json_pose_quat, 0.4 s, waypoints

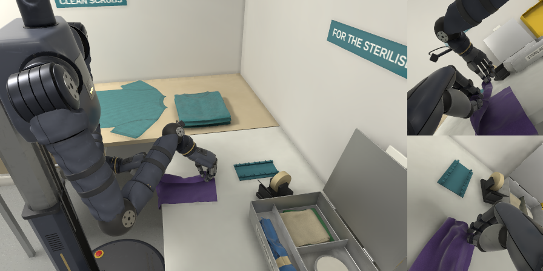R 449 -77 935, 0 0 -100, 97 -24 0, 0, tips 15 38 125, 22 52 126, 4 50 127, -13 47 121, -28 49 109. L 277 -33 936, 74 -20 -65, -63 16 -76, 0, tips 15 -38 124, 22 -50 126, 4 -49 125, -12 -47 122, -28 -49 109. Base. Camera 236 -794 1611, 23 80 -56, 96 -28 -1
{"right": {"position": [0.449, -0.077, 0.935], "rotation": [0.001, -0.789, -0.615, -0.003], "gripper": 0.000, "thumb": [0.015, 0.038, 0.125], "index": [0.022, 0.052, 0.126], "middle": [0.004, 0.050, 0.127], "ring": [-0.013, 0.047, 0.121], "little": [-0.028, 0.049, 0.109]}, "left": {"position": [0.277, -0.033, 0.936], "rotation": [0.255, -0.554, 0.719, -0.333], "gripper": 0.000, "thumb": [0.015, -0.038, 0.124], "index": [0.022, -0.050, 0.126], "middle": [0.004, -0.049, 0.125], "ring": [-0.012, -0.047, 0.122], "little": [-0.028, -0.049, 0.109]}, "base": [0.000, 0.000, 0.000]}

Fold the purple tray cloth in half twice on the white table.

{"right": {"position": [0.454, -0.058, 0.951], "rotation": [0.000, -0.789, -0.614, -0.003], "thumb": [0.016, 0.051, 0.122], "index": [0.021, 0.045, 0.123], "middle": [0.004, 0.044, 0.125]}, "left": {"position": [0.280, -0.014, 0.952], "rotation": [0.257, -0.553, 0.717, -0.337], "thumb": [0.016, -0.046, 0.122], "index": [0.021, -0.043, 0.122], "middle": [0.004, -0.048, 0.124], "little": [-0.028, -0.050, 0.109]}}
